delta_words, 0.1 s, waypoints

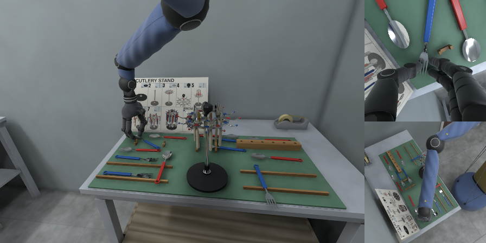R -254 473 826, 0 100 0, -64 0 -77, 14, tips 0 -19 177, 15 18 178, -15 18 178. Base. Camera 504, -2 44 90, 100 5 0

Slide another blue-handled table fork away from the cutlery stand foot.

R up 13 near 1 open 1t500500500i500500500m500500500 B500500500
